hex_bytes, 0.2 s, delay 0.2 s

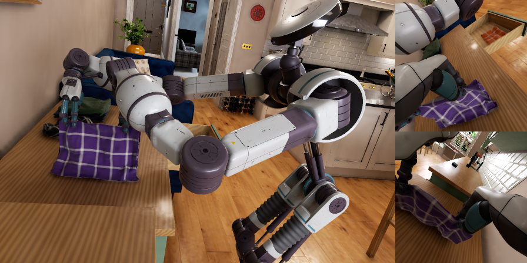R -408 422 1025, 2 98 -17, 14 -17 -97, 0, tips 20 44 153, 30 61 154, 5 58 153. L -213 425 1055, 3 99 -11, 16 -11 -98, 0, tips 21 -45 153, 30 -63 155, 5 -59 153. Base. Camera 1436, 5 35 93, 99 -15 0

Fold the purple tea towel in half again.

7F772B87D762802800FFF8008008008008008008008008007FE73F89179A7F07FEFFF800800800800800800800800800800800800
